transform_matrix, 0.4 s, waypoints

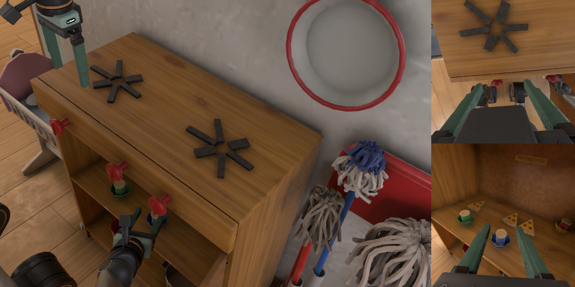R 425 -235 455, 81 46 -38, 50 -87 1, 48. L 408 -47 794, 0 0 -100, 0 -100 0, 80. Camera 58 -686 1283, 57 42 -71, 64 -77 6
right matrix: 0.321 0.498 0.806 0.425 0.196 -0.867 0.458 -0.235 0.926 0.011 -0.377 0.455; gripper: 0.048
left matrix: 1.000 0.002 0.000 0.408 0.002 -1.000 0.000 -0.047 0.000 0.000 -1.000 0.794; gripper: 0.080

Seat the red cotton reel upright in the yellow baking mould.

right matrix: 0.276 0.653 0.705 0.396 0.251 -0.757 0.603 -0.227 0.928 0.011 -0.373 0.468
